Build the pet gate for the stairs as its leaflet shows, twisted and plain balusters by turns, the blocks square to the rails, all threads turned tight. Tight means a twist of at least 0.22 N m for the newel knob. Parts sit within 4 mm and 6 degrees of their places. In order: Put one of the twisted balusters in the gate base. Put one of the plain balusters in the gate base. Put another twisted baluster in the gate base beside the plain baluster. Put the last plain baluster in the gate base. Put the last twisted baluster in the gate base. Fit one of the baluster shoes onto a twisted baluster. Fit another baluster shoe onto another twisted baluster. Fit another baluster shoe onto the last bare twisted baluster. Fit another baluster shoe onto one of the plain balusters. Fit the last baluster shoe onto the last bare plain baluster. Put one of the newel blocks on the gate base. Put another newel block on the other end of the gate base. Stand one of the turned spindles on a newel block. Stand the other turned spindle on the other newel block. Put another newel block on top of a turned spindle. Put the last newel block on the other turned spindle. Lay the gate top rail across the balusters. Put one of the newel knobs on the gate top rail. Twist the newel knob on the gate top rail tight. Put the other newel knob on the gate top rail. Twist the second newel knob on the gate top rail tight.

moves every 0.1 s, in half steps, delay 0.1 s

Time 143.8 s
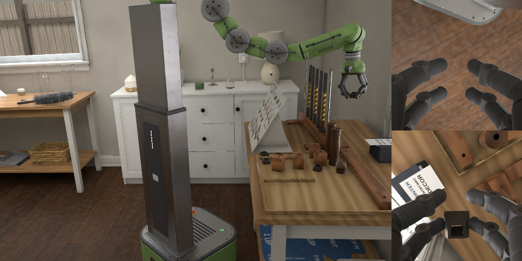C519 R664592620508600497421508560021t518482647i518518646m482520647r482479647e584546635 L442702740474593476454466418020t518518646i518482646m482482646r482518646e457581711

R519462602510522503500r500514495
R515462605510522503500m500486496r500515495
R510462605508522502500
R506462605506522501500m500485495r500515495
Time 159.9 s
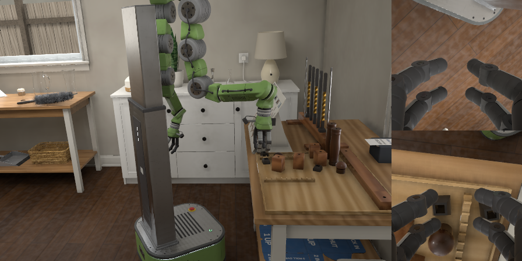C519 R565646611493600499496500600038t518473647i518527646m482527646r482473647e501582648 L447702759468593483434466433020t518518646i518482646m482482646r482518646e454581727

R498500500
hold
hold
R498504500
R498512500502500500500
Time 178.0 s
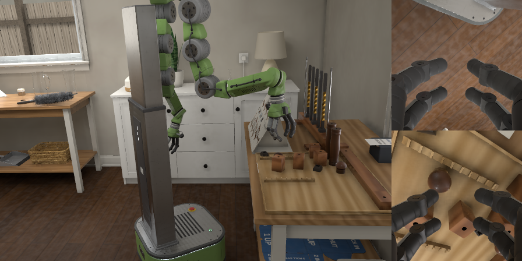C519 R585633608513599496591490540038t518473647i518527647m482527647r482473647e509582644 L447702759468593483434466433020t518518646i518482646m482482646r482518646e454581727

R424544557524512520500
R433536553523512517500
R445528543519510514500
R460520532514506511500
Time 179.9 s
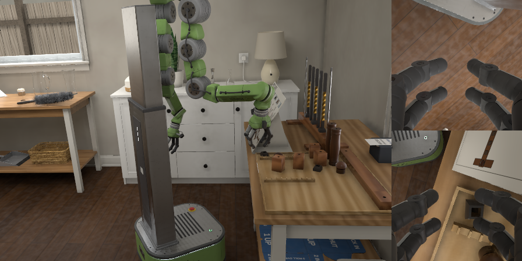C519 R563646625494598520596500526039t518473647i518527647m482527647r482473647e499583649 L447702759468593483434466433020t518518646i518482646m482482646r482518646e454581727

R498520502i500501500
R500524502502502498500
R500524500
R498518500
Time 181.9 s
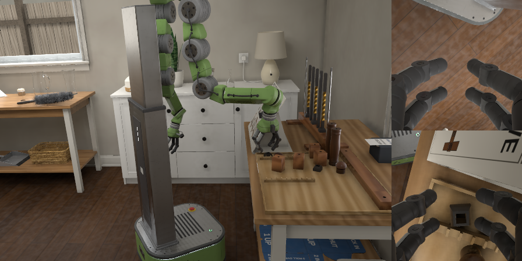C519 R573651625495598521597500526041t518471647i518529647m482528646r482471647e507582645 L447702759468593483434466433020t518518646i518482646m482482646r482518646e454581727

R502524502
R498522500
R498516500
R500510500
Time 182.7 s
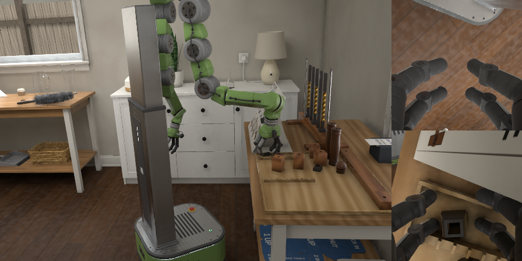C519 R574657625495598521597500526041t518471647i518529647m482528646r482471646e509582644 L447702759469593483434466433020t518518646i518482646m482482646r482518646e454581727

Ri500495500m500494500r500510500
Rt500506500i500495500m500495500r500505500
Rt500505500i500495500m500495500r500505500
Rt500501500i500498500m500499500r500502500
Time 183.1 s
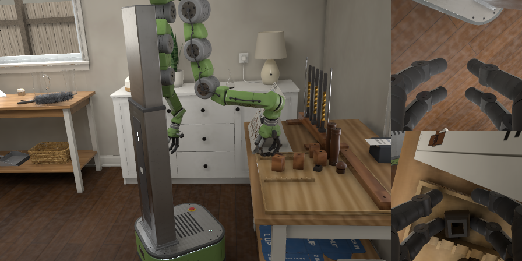C519 R574657625495598521597500526028t518479647i518523647m482523647r482478647e509582644 L446702759469593483434466433020t518518646i518482646m482482646r482518646e454581727

Rt500507497i500489496m500489496r500512496
Rt500514494i500479491m500478491r500524491
Rt500518492i500474488m500472487r500529487
R498494500t500511495i500483492m500473488r500527488
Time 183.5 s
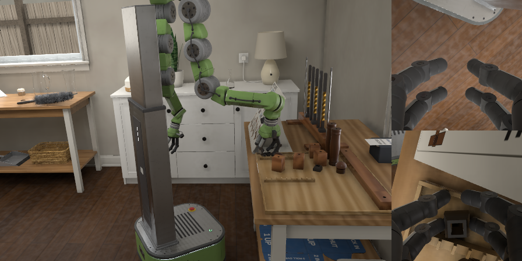C519 R574657625495598521597500526002t518490643i518508641m482520646r482480646e509582644 L447702759468593483434466433020t518518646i518482646m482482646r482518646e454581727

R498488500t500489505i500514507m500498501r500501501
R498478500t500489505
R500468498m500497501r500502501
R500464498
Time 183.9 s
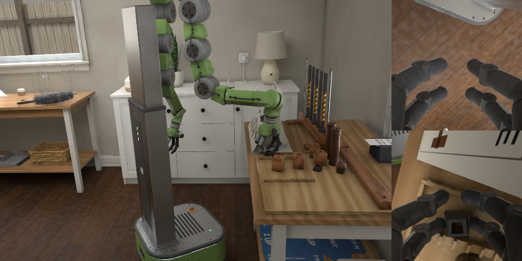C519 R574654625495598521597500526016t518483646i518515646m482522647r482478647e509582645 L447702759468593483434466433020t518518646i518482646m482482646r482518646e454581727

R500464498m500495499r500505499
R498472500
R498484500m500494499r500506498
Rm500494498
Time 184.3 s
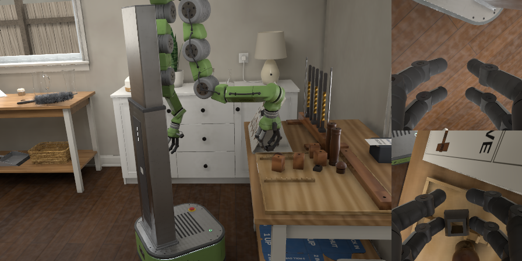C519 R574648625495598521597499526021t518481647i518518647m482521648r482478648e508582645 L447702759468593483434466433020t518518646i518482646m482482646r482518646e454581727

R500496500r500507498
Rm500493498r500507498
Rm500493498r500508497
R500498500
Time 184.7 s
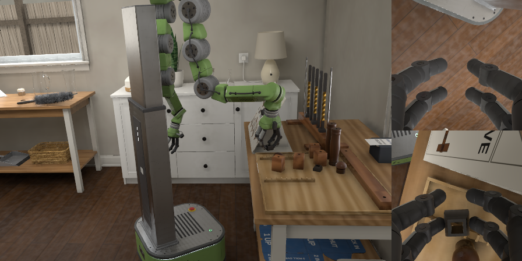C519 R575647624495598521597500526021t518481647i518518647m482521648r482479648e508582645 L447702759468593483434466433020t518518646i518482646m482482646r482518646e454581727

R505492497500498498500m500492497r500508497
R514480493499496496500r500509497
R530462484497494493500m500491497
R546446477496490491500
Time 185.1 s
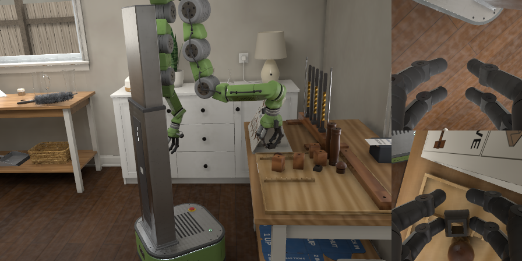C519 R577644623496598520596498527021t518481647i518518647m482521647r482479647e509582644 L447702759468593483434466433020t518518646i518482646m482482646r482518646e454581727

R562432471496488491500m500490497r500510497
R568424468496486491500
R573422465494484490500m500489497r500511497
R573422465494484490500
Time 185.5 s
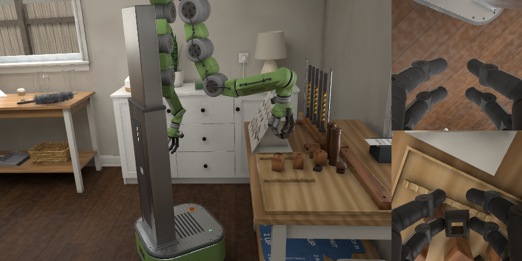C519 R590630617501599517593492537021t518481647i518518647m482521647r482479647e519579640 L447702759468593483434466433020t518518646i518482646m482482646r482518646e454581727

R573422467494484490500m500489496
R573422467494484490500m500488496r500512496
R573422467493484492500
R575422467493486492500m500488496
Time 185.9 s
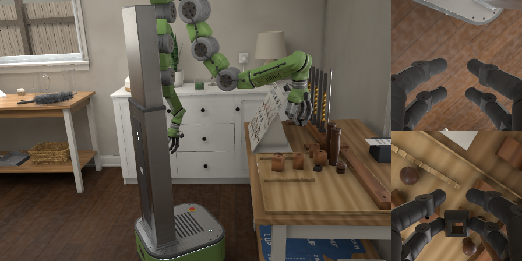C519 R607614609506599513587488548021t518481647i518518647m482521647r482479647e533572633 L447702759468593483434466433020t518518646i518482646m482482646r482518646e454581727

R575422467493486492500m500487496r500513496
R573422467493484492500
R570420468492484492500r500514496
R570418468490484492500
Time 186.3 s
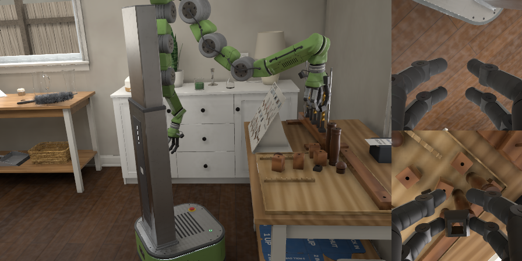C519 R623598602509599509580487558021t518481647i518518647m482521647r482479647e548561627 L447702759468593483434466433020t518518646i518482646m482482646r482518646e454581727

R568418470491484494500m500486495r500514495
R566418469491484494500r500515495
R559424472492486492500m500485495
R550434476493488492500
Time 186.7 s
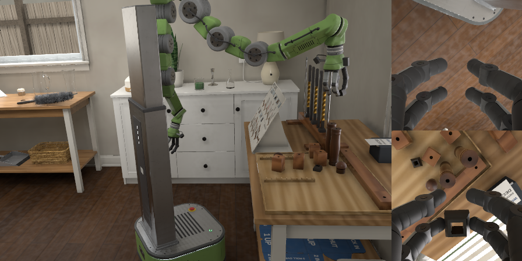C519 R638581595513599504572488568021t518481647i518518647m482521647r482480647e562545622 L447702759468593483434466433020t518518646i518482646m482482646r482518646e454581727

R532452483495492495500
R519468490497496495500m500484495r500516495
R505484497
Rr500516494
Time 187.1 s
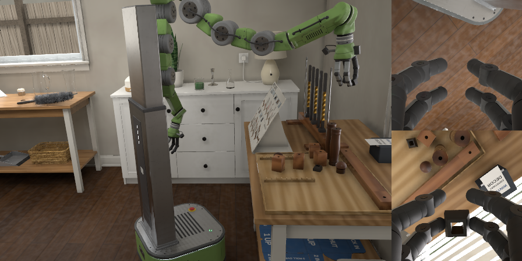C519 R646572591516599502568488572021t518481647i518518647m482520647r482480647e568534619 L447702759468593483434466433020t518518646i518482646m482482646r482518646e454581727

R496498501m500483494r500517494
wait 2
Rm500482494
R495496503r500518494
Rr500518493
Rm500482493
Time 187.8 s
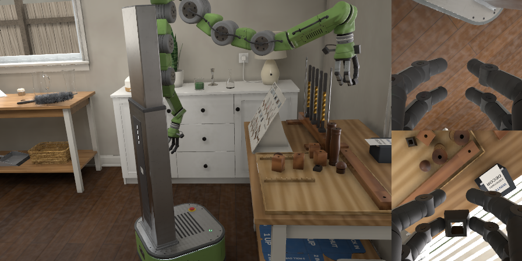C519 R645572591516599502568487572021t518481647i518518647m482520647r482480647e568534619 L447702759468593484434466433020t518518646i518482646m482482646r482518646e454581727

Rm500481493r500519493
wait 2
Rm500480493
Rr500520493 B499499502
Rm500480492 B498497505
Rr500520492 B497496509
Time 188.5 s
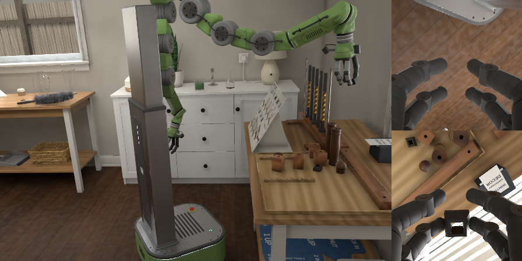C519 R646572592516599502568487572021t518481647i518518647m482520647r482480647e568534619 L446702758468593483434466433020t518518646i518482646m482482646r482518646e453581727

Rm500479492 B497495511
B496494512
Rr500521492 B495492514
B495492516
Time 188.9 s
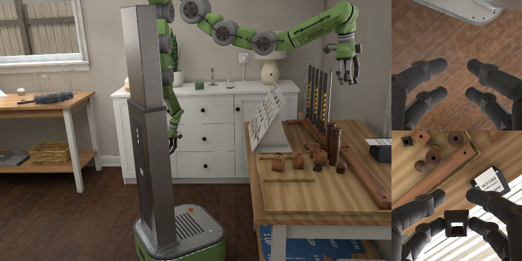C519 R648572595516599503566487574021t518481647i518518647m482520647r482480647e570534620 L444702755469593482437466431020t518518646i518482646m482482646r482518646e452581724

Rm500478492 B495492517
Rr500522492 B495492517
Rm500478491 B494491517
Rr500522491 B495491516
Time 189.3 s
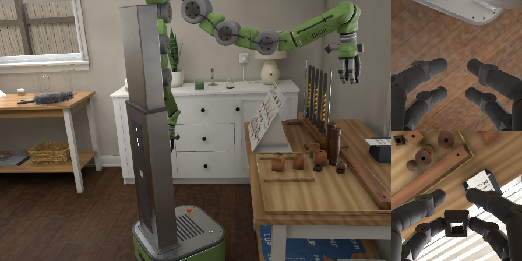C519 R652572601516599504562487577021t518481647i518518647m482520647r482480647e572534621 L440702750470593481440466428020t518518646i518482646m482482646r482518646e450581719

B495492515
Rm500477491r500523491 B496493514
B496494513
B496495511
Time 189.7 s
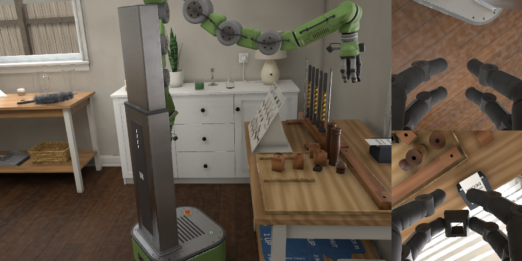C519 R655572605515599504558487580021t518481647i518518647m482520647r482480647e575534623 L436702745471593480443466425020t518518646i518482646m482482646r482518646e448581715

B497496508
Rm500476491 B498497506
Rm500476490r500524490
hold
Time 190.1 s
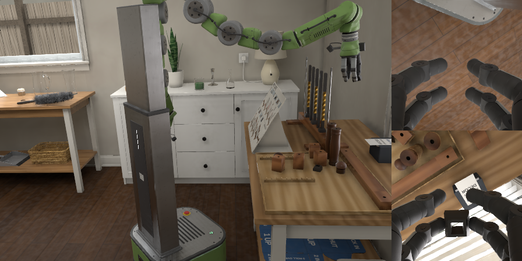C519 R657572608515599505557487581021t518481647i518518647m482520647r482480647e576534624 L435702743471593479445466424020t518518646i518482646m482482646r482518646e447581712

B499499502
B498497506
Rm500475490r500525490 B497495509
B497494510
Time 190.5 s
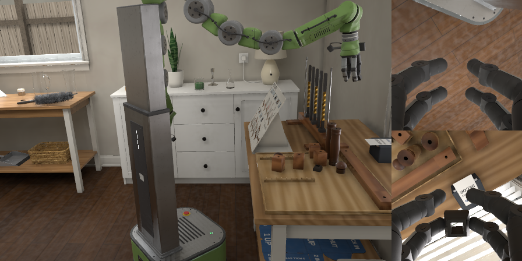C519 R657572610515599505556487582021t518481647i518518647m482520647r482480647e576534624 L434702742472593478446466423020t518518646i518482646m482482646r482518646e446581711

B496494512
Rr500525489 B495493514
Rr500526489 B495492516
Rm500474489 B495491517
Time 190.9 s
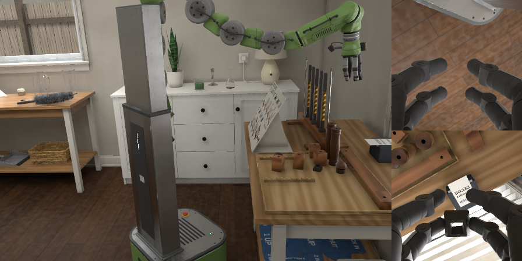C519 R660572613515599505553487584021t518481647i518518647m482520647r482480647e578534625 L431702737472593478449466421020t518518646i518482646m482482646r482518646e445581708

B495492517
B494492517
R496498500 B495492516
Rr500527489 B495492516
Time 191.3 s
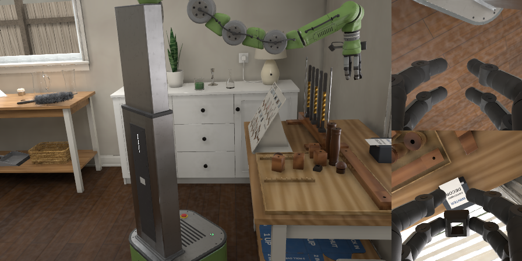C519 R663572619515599506548487587021t518481647i518518647m482520647r482480647e580534627 L428702731474593476453466419020t518518646i518482646m482482646r482518646e443581703

Rm500473489 B496493514
Rr500527488 B496494512
Rm500473488 B496494510
B497496508
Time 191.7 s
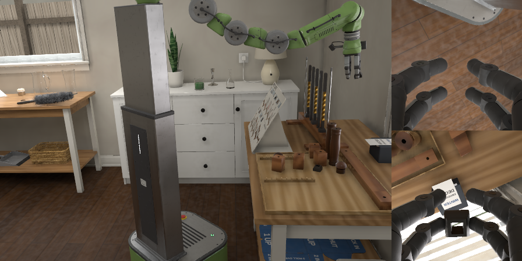C519 R665572624515599507545487589021t518481647i518518647m482520647r482480647e582535628 L426702727475593475456466417020t518518646i518482646m482482646r482518646e442581699

Rr500528488 B498497506
Rm500472488
B500499502
B499499503
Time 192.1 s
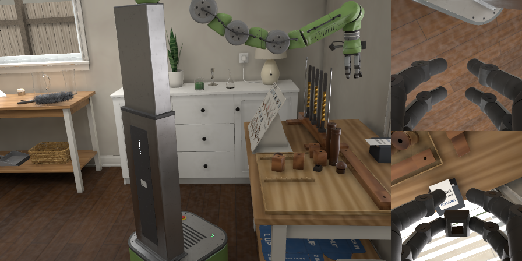C519 R665572626514599507543487589021t518481647i518518647m482520647r482480647e583535629 L425702725475593475457466416020t518518646i518482646m482482646r482518646e442581697

B498497505
Rr500528487 B497496508
Rr500529487 B497495511
Rm500471487 B496494513
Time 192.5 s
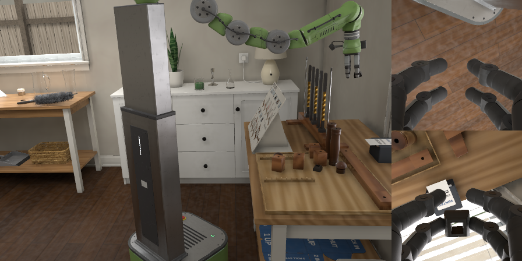C519 R666572628514599507542487590021t518481647i518518647m482520647r482480647e584535629 L424702723475593474459466415020t518518646i518482646m482482646r482518646e441581695

B495492514
B495492516
B495492517
B495491517
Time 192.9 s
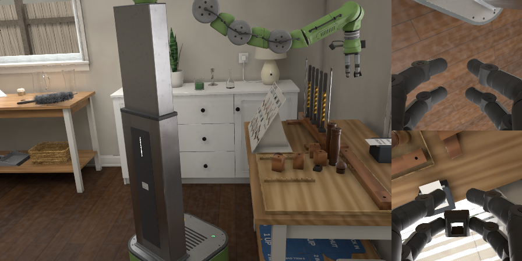C519 R668572633514599508538487592021t518481647i518518647m482520647r482480647e586535631 L422702717477593473463466414020t518518646i518482646m482482646r482518646e440581691

Rm500470487r500530487 B494491516
Rr500530486 B494492516
Rm500470486 B495493516
B496493514
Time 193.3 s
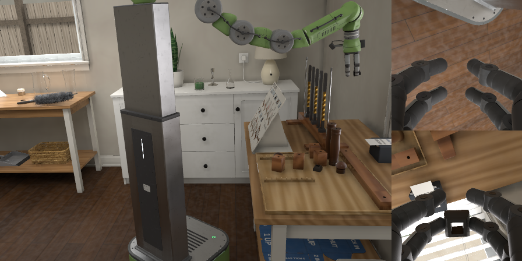C519 R670572639513599509533487593021t518481647i518518647m482520647r482480647e587535633 L420702711478593472467466412020t518518646i518482646m482482646r482518646e440581685

B496494512
B497495510
Rm500469486r500531486 B498496508
B498497505
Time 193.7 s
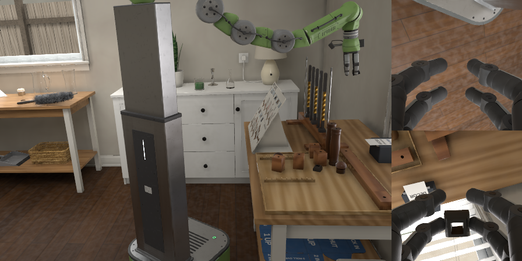C519 R671572644513599509530487595021t518481647i518518647m482520647r482480647e589535635 L419702707479593471470466411020t518518646i518482646m482482646r482518646e439581682

hold
Rr500531485 B499499502
Rm500469485 B499498503
B498497506
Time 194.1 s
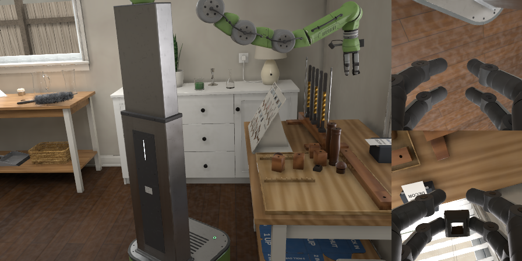C519 R671572645513599509529487595021t518481647i518518647m482520647r482480647e589535635 L419702706479593471471466411020t518518646i518482646m482482646r482518646e439581680

Rr500532485 B498496509
Rm500468485 B497495511
B496493513
B495492514
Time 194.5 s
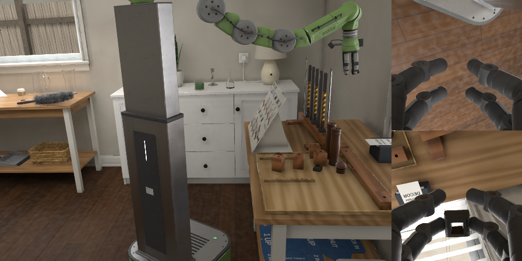C519 R672572649513599509527487596021t518481647i518518647m482520647r482480647e590535637 L418702703480593471473466410020t518518646i518482646m482482646r482518646e439581678

B495492516
B494492517
Rm500468484r500533484 B494492517
Rm500467484 B494491517
